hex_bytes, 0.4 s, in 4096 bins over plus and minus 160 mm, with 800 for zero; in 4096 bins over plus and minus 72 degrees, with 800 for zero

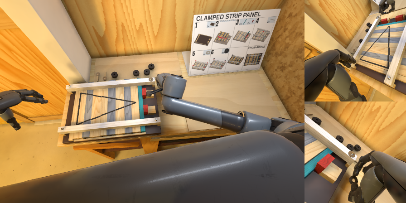R 44 615 376, -1 100 0, -13 -1 99, 8, tips 17 28 108, 25 60 109, 6 45 65, -13 42 58. L -442 487 201, 0 100 1, -44 1 -90, 96, tips 17 13 122, 29 -106 123, 6 -107 125, -18 -107 121. Base. Head -12 63. Camera 678, 0 89 45, 100 0 0

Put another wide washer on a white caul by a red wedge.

9472BA6B37F87F883CFFF800800800800800800800800800800800800800800800800800800000800800800800800800800800800800800800800800800800800
